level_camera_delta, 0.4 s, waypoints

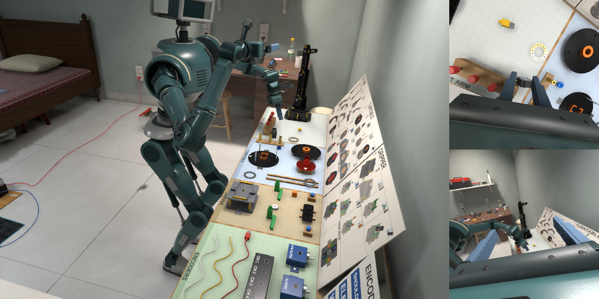R 138 254 1230, 55 7 83, 83 -9 -55, 110. L 290 654 1520, 29 95 -5, -1 -5 -100, 30. Base. Camera 1547, 1 49 87, 100 -2 0

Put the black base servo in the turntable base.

L496504501500468512500 B500500500
